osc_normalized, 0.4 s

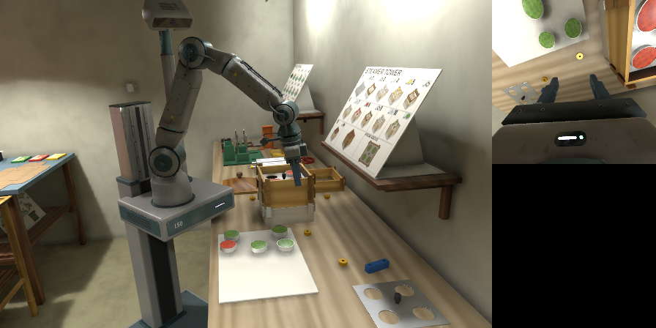R 476 216 226, 12 9 -99, -55 84 1, 61. Base. Camera 1078 -683 615, -65 70 -29, 74 67 -6

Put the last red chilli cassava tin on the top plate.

[0.173, -0.266, -0.109, 0.090, -0.108, 0.440, -0.11, 0.000, 0.000, 0.000]
